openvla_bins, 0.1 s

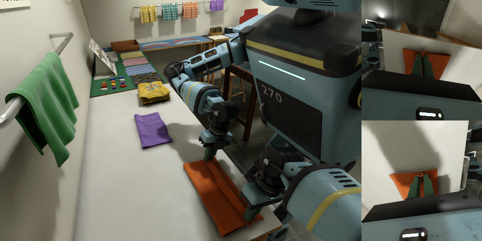R 111 147 736, -19 86 48, 92 -2 39, 12. L 201 275 538, -18 86 48, -92 2 -40, 5. Base. Camera 1349, -5 -82 -56

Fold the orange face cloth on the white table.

129 128 128 128 128 128 38 129 128 128 128 129 129 38 128 128 128
